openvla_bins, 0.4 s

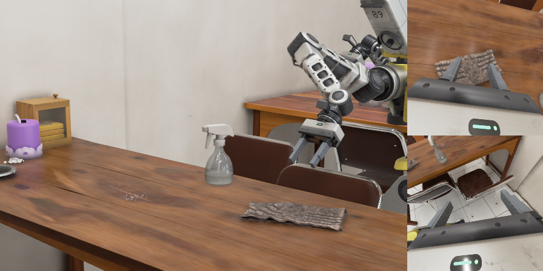R 501 -236 2520, -77 61 -20, -44 -28 85, 110. L 267 66 1729, -55 75 -36, -68 -15 72, 60. Camera 583, 0 -98 -21

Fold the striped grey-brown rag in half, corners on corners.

done
